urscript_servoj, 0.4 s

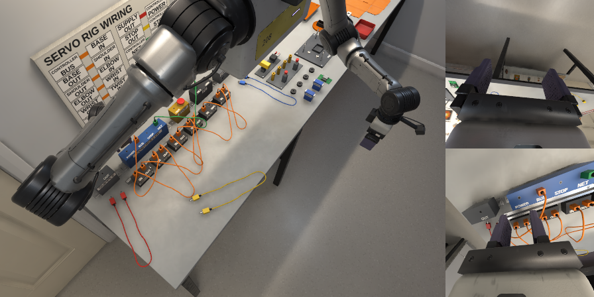R joints -19 66 -114 114 -41 -54 133, -250 -341 935, -17 8 -98, 15 99 6, 37. L joints 11 25 -32 104 27 -99 36, 403 198 944, 0 0 -100, 0 -100 0, 94. Torso joints 572. Base. Camera 339 -540 1760, -32 40 -86, 79 61 0
servoj([-0.3365, 1.1558, -1.9933, 1.9940, -0.7191, -0.9499, 2.3288]) # right
rq_move(155) # right
servoj([0.1834, 0.4312, -0.5643, 1.8217, 0.4668, -1.7298, 0.6208]) # left
rq_move(0) # left
set_torso([0.572])
set_base([0.000, 0.000, 0.0000])

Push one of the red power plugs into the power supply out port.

servoj([-0.0792, 1.3119, -2.0439, 1.9755, -0.2376, -0.5043, 2.0770]) # right
rq_move(136) # right
servoj([0.1832, 0.4319, -0.5637, 1.8221, 0.4677, -1.7301, 0.6205]) # left
set_base([0.000, 0.000, -0.0001])
